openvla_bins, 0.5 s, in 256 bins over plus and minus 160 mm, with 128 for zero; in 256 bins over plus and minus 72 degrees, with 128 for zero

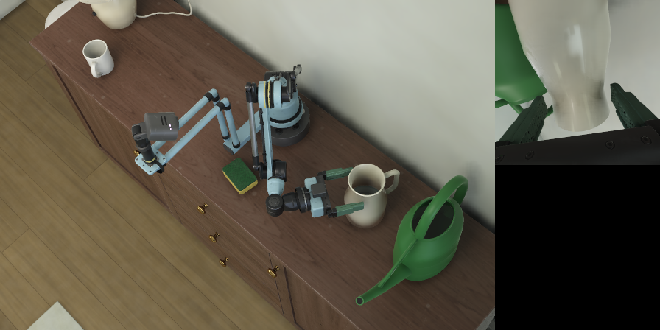R 281 63 1925, 98 -20 2, -19 -85 49, 94. Camera 1909, -11 -47 -87

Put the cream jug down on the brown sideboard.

98 126 113 128 128 128 255
